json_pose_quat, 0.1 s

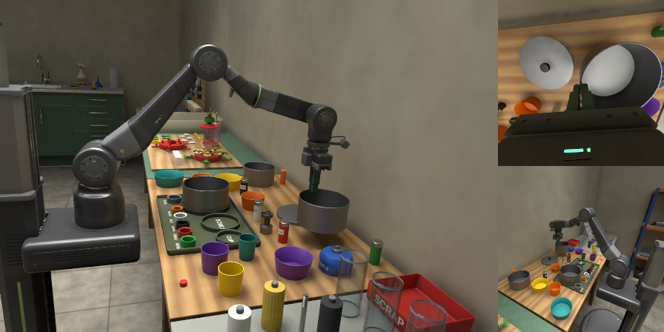R 701 -134 147, 0 0 -100, -1 -100 0, 4. Base. Camera 142 -1135 533, 31 91 -28, 95 -30 6
{"arm": {"position": [0.701, -0.134, 0.147], "rotation": [0.000, -1.000, 0.006, 0.001], "gripper": 0.004}, "base": [0.000, 0.000, 0.000]}

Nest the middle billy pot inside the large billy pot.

{"arm": {"position": [0.678, -0.108, 0.186], "rotation": [-0.001, -1.000, 0.005, 0.002], "gripper": 0.000}}
